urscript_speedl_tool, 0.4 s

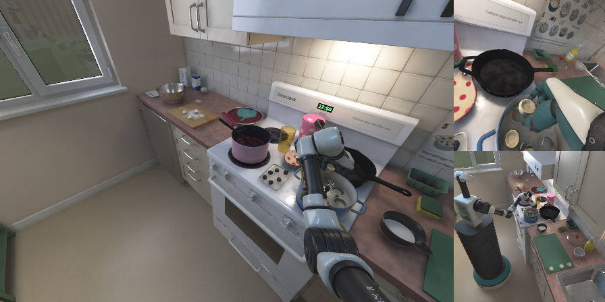R 418 495 516, 0 97 25, 100 -1 6, 19, tips 15 24 124, 15 71 125, 7 44 67, -10 41 59, -22 41 54. Base. Head 2 38. Camera 1564, 0 62 78, 100 0 0

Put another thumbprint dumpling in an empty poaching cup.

speedl(in_tool([-0.006, 0.011, 0.002, 0.01, 0.00, 0.00]), a=5)
rq_move(244)
set_thumb([0.000, 0.000, 0.000])
set_index([0.000, 0.000, 0.000])
set_middle([0.000, 0.000, 0.000])
set_ring([0.000, 0.000, 0.000])
set_little([0.000, 0.000, 0.000])
set_base([-0.001, -0.001, 0.000])
set_head([0.00, 0.00])
